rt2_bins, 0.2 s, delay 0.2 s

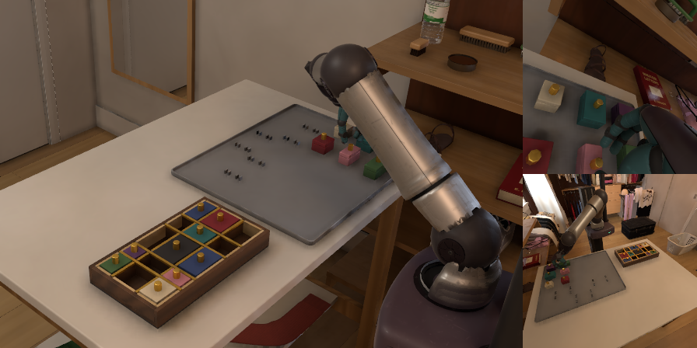R 445 -441 75, 0 0 -100, -52 -85 0, 26, tips 15 26 125, 24 67 125, 6 67 125, -10 40 66, -21 39 59. Base. Camera -55 990 880, 39 -75 -53, -87 -50 6

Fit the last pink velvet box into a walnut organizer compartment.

0 128 128 124 128 128 128 232 128 131 128 128 125 128 128 125 128 128 128 128 128 128 128 128 128 128
